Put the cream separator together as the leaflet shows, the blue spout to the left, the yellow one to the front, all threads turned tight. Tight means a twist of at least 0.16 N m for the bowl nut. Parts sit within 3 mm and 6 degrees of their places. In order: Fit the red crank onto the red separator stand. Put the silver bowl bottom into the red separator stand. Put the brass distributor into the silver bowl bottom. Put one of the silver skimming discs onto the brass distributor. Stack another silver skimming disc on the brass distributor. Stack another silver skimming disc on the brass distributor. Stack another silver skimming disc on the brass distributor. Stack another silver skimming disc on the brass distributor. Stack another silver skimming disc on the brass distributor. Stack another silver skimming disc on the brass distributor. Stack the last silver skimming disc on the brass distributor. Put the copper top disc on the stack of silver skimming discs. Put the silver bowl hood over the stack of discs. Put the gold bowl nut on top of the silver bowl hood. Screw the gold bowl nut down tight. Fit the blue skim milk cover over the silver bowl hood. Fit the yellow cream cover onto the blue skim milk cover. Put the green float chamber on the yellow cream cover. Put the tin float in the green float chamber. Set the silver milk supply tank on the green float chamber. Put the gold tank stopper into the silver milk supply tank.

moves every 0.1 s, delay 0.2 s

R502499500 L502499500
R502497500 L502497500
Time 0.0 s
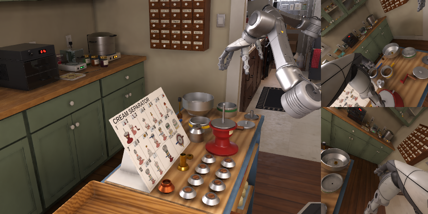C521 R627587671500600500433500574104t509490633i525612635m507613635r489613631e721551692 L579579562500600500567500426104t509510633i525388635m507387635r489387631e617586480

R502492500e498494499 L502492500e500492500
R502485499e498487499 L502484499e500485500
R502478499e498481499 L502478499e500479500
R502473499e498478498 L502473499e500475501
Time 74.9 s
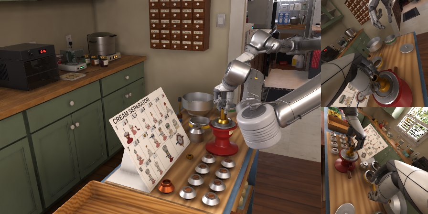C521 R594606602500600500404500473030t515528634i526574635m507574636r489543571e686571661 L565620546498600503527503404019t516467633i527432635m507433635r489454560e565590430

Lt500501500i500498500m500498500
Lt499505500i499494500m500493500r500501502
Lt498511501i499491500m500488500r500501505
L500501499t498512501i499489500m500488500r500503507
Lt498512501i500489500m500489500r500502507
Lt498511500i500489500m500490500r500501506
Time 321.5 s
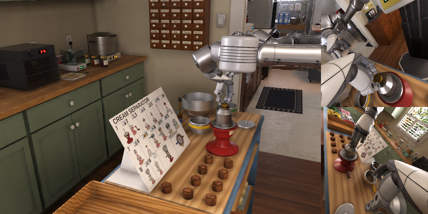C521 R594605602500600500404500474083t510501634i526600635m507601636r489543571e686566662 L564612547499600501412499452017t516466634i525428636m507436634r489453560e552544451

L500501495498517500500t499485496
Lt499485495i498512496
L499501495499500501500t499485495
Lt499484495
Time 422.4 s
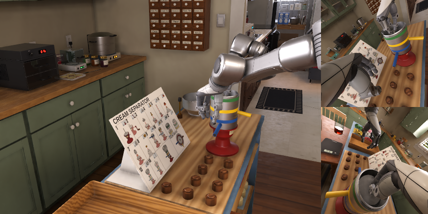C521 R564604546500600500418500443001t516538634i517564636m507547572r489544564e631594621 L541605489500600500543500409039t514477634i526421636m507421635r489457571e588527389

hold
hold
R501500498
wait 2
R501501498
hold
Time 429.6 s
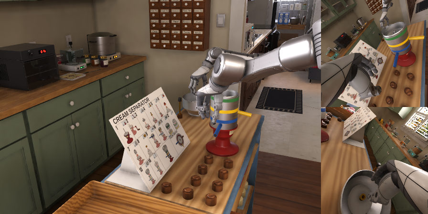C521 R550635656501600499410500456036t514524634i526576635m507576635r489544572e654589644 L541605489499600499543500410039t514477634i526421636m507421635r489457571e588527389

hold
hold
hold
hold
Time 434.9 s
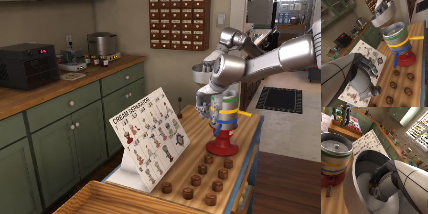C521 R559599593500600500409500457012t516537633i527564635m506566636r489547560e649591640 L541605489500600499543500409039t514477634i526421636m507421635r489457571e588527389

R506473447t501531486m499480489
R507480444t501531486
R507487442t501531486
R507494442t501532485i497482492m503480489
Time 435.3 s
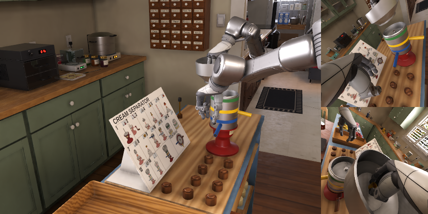C521 R561587572500600500410500457012t516537633i526564635m504565635r489547560e637585633 L541605489500600499543500409039t514477634i526421636m507421635r489457571e588527389

R506499445t501533484i497481492m504480489
R505509459t500533484
R503516475t500533484
R502513489t500533484
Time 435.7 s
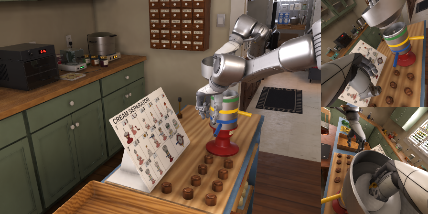C521 R564585550500600500410501457010t516537633i526563634m501563634r489547560e625583622 L540605489500600500543500409039t514477634i526421636m507421635r489457571e588527389

R501505496t499533485m503479488
Rt499533485
Rt499532485
R501499497500500501500t498531486m501480489
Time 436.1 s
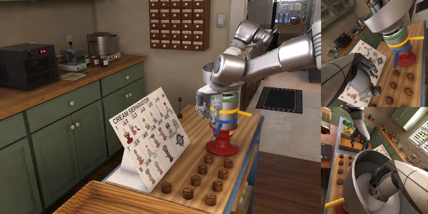C521 R565589546501600500410501457011t516537633i526563634m503564635r489547560e624586619 L541605489500600499542500409039t514477634i526421636m507421635r489457571e588527389

Rt498530487i496483493m501481490
R501501498500500502500t497529487m503480489
R502504497499500504500t497530486m505480488
R502507497498500506500t497530487m504480489
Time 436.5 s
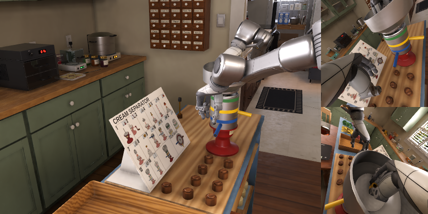C521 R565589546500600500410500457010t516537633i526563635m501563634r489547560e624586619 L541605489500600500543500410039t514477634i526421636m507421635r489457571e588527389

R503508497498500505500t496530487m502482490
R502507497499500504500t496530487i496485493
R501506497t496529487m503482489
R500505498t496529487m501482490
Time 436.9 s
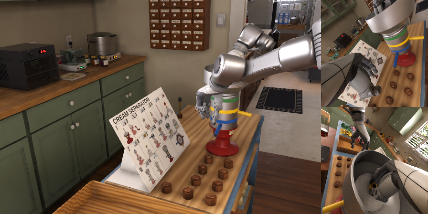C521 R566592545493600497410492457011t516536633i526563634m503564635r489547560e627591619 L541605489500600500543500409039t514477634i526421636m507421635r489457571e588527389

R501504498t496530487
R501503498t496532486i496483493m501481490
Rt496533485
Rt496533485m499481490
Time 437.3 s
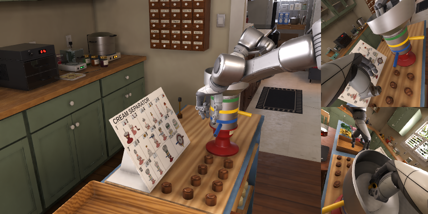C521 R566594545492600497410491458012t516536633i526563634m506565635r489547560e629593620 L540605489500600500543500409039t514477634i526421636m507421635r489457571e588527389

Rt496533485m497483491
Rt496533486i496484493m497484492
Rt496532486m498482491
R501500499t496532486
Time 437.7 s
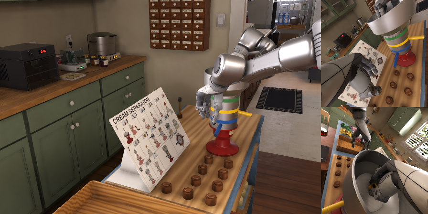C521 R566594545492600497410491458013t516535633i526563634m508566636r489547560e629593619 L541605489500600500543500409039t514477634i526421636m507421635r489457571e588527389

R501499500t496532486
R501499501t496532486
R501500501t496532486
Rt496532486
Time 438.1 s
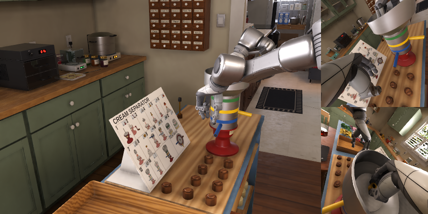C521 R566594545492600497410491457013t516535633i526563634m509566636r489547560e629593620 L540605489500600500543500410039t514477634i526421636m507421635r489457571e588527389

R501501499t496531487
Rt496531487
Rt496531487
Rt496531487
Rt496531487
R501499498t496531487
Rt496531487
Rt496532487i496485494
Rt496532487
R500501498t497520494i497491497m498489495
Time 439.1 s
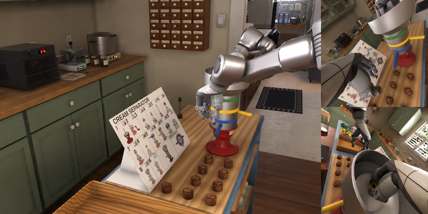C521 R566594546492600497410491458013t516535634i526563634m509566636r489547560e629593620 L541605489500600500543500409039t514477634i526421636m507421635r489457571e588527389

Rt499503499i500498499m500498499
Rt500500499i500501500m500501500
Rt500500499
Rt500500499i500501500m501500500
Rt500499500i500501500m500501500
Rt500497500i500504500m501504500
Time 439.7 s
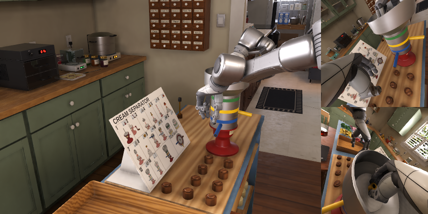C521 R566594546492600497410491457018t516532633i527565635m509568636r489547560e629593620 L541605489500600500543500409039t514477634i526421636m507421635r489457571e588527389

Rt499493501i500509500m499509499r500498504
Rt499492501i499512500m499510499r500499505
Rt499495500i499508500m498506499r500499506
Rt500498500m499501500r500499506
Rm499499500r500499505
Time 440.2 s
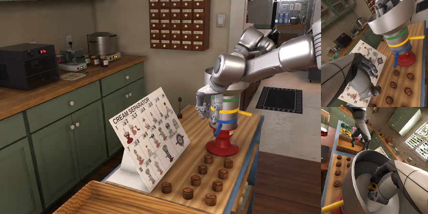C521 R566594546492600497410491458032t515526634i527573635m508576635r489545563e629593620 L541605489500600500543500409039t514477634i526421636m507421635r489457571e588527389

Rr500498504
hold
hold
hold
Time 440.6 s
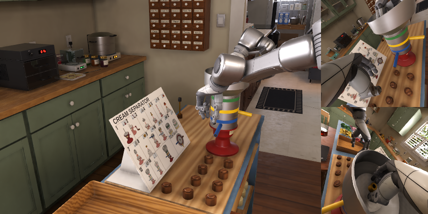C521 R566594546492600497410491458036t514524634i526577635m507577635r489544570e629593620 L541605489500600500543500409039t514477634i526421636m507421635r489457571e588527389

R501495499
R501481499
R500466498
R500454498
R499448500
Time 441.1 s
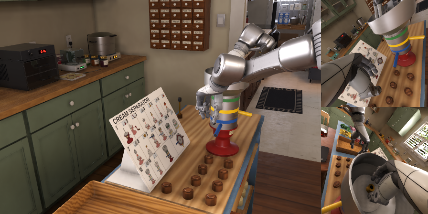C521 R566589546491600497410491458036t514524634i526577635m507577635r489543571e628591620 L541605489500600500543500409039t514477634i526421636m507421635r489457571e588527389

R497448507
R492458518
R485478534500500499500
R479496546
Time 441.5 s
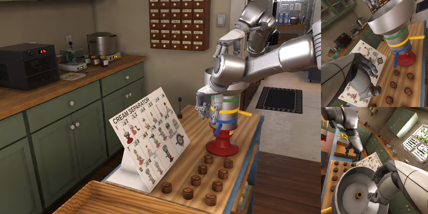C521 R565568548491600497410491458036t514524634i526577635m507577635r489543571e621576620 L541605489500600500543500410039t514477634i526421636m507421635r489457571e588527389

R477507552500500499500
R477513550
R479520547501500499500
R480525544501500499500
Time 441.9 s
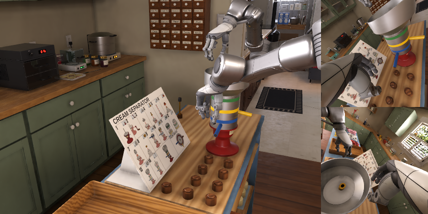C521 R556567568493600497410493457036t514524634i526577635m507577635r489543571e626572628 L541605489499600500543500409039t514477634i526421636m507421635r489457571e588527389

R481531541
R482535540501500500500
R482538539501500499500
R483539538
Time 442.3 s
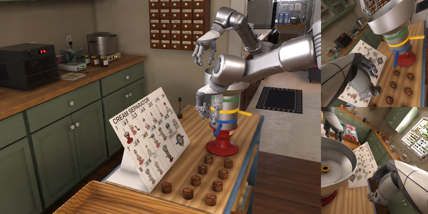C521 R547578586495600498410495457036t514524634i526577635m507577635r489543571e632576633 L541605489499600500543500410039t514477634i526421636m507421635r489457571e588527389

R483539538
R483538538501501500500
R483538538
R483538537501500499500
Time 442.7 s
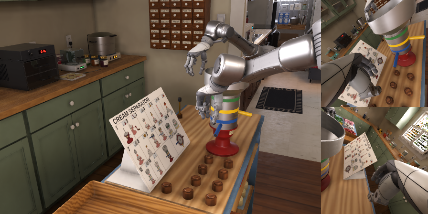C521 R539594603497600498410496457036t514524634i526577635m507577635r489543571e637581635 L541605489499600500543500410039t514477634i526421636m507421635r489457571e588527389

R483538537
R482537537
R483538537501501500500
R483537537
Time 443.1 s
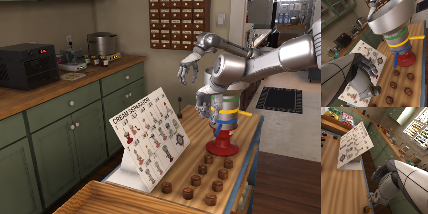C521 R531609620499600498410498457036t514524634i526577635m507577635r489543571e637583634 L541605489499600500543500410039t514477634i526421636m507421635r489457571e588527389

R483536536502500500500
R484532531502500500500
R488525523
R494516514501500500500
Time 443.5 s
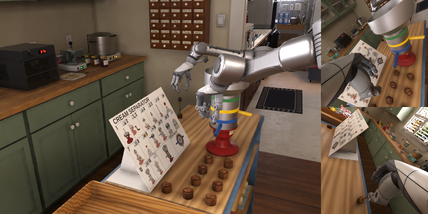C521 R523625636500600498410499457036t514524634i526577635m507577635r489543571e630581629 L541605489499600499543500410039t514477634i526421636m507421635r489457571e588527389

R499507505
hold
hold
hold
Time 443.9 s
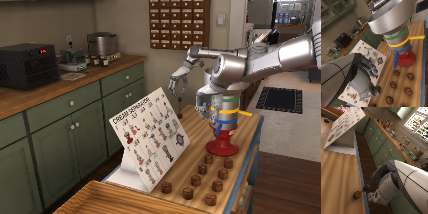C521 R520631642500600498410500456036t514524634i526577635m507577635r489543571e622575622 L540605489499600500543500409039t514477634i526421636m507421635r489457571e588527389

R503506493502501500500t500502500i500499500m500498500
R503513490t500503500i500500501m500499500
R504515492501501500500t501509499i499497500m500496499r500500498
R503512495t500501500i500499500m500499500r500500501
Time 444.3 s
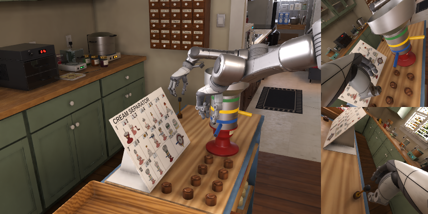C521 R520633641500600500410500457035t514525634i526576635m507576635r489543571e623577622 L541605489500600500543500409039t514477634i526421636m507421635r489457571e588527389

R502510497t500498500i500499500r500500501
R502507497m500501501
R502504497
hold
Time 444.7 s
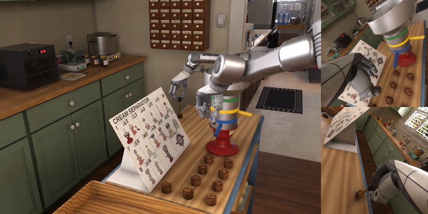C521 R521638640500600501409500458031t515527634i526575635m507574635r489543571e624580621 L541605489499600500543500409039t514477634i526421636m507421635r489457571e588527389

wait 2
R503499498t500503500i500497500m500496500
R504499498t501506501i500493500m500493500
Rt501509501i500490500m500490500
Rt502510500i500495500m500494500
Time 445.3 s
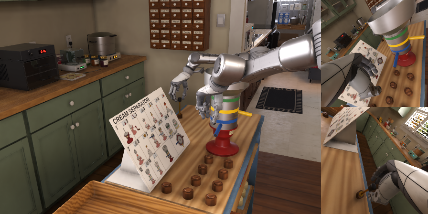C521 R521638640500600501409500458032t515526634i526575635m507574636r489543571e624581621 L541605489500600500543500409039t514477634i526421636m507421635r489457571e588527389

Rt501505500i500495500m500494500
Ri500498500m500499500
Rt500507498i499495499m500496498r500500499
Rt501516494i498492497m499493496r500500497
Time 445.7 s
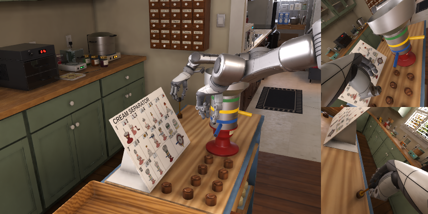C521 R521638640500600501409500458015t516535635i526567636m507565636r489543571e624581622 L541605489499600500543500409039t514477634i526421636m507421635r489457571e588527389

Rt502522492i498490496m499491495
Rt502520492i498489496r500500497
Rt502519493i498488496m500492497r500500497
R502497497t501519493r500500497
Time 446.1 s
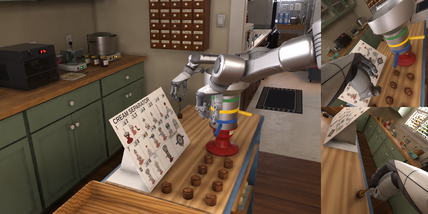C521 R521638640500600501409500458011t516537634i525566635m506563634r489543569e624581622 L541605489500600500543500409039t514477634i526421636m507421635r489457571e588527389

R502490498t501519493r500500497
R502481498t501519493r500501497
R503474496t501519493r500501497
R504469493t501519493i498487496r500501497
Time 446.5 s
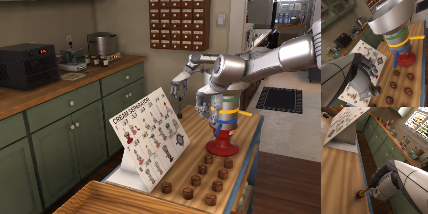C521 R521637640500600501409500458010t516538634i526566635m506563634r489543566e624581622 L541605489500600500543500409039t514477634i526421636m507421635r489457571e588527389

R508464484t501519493
R512460474t501519493r500501498
R515459467t501519493
R515459465t501519493r500501499
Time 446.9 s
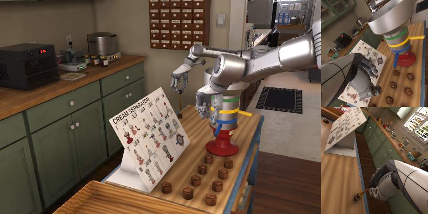C521 R522624637500600501409500458010t516538634i526565636m506562635r489545562e628580627 L541605489500600500543500409039t514477634i526421636m507421635r489457571e588527389

R514458464t500519493r500501499
R514459465t500519493
R515459465t500519493e505489509
R515459465t500519493
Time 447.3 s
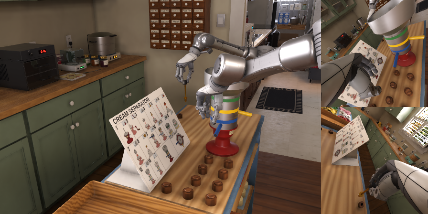C521 R528607624499600501409500458010t516538634i526565636m506562635r489546561e633581632 L541605489500600500543500409039t514477634i526421636m507421635r489457571e588527389

R515459465499499499500t500519493
R514458465t500519493m500493497
R514458464t500519493
R514458464t500519493
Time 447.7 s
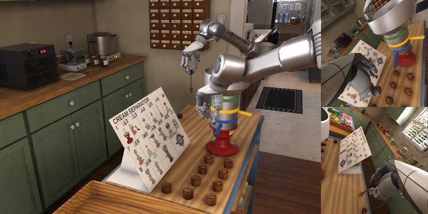C521 R535590611499600501409500458010t516538634i526565636m506562635r489546560e634576635 L541605489500600500543500409039t514477634i526421636m507421635r489457571e588527389

R515459464t500519493
R515458465t500519493
R514458465t500519493
R514459464t500519493
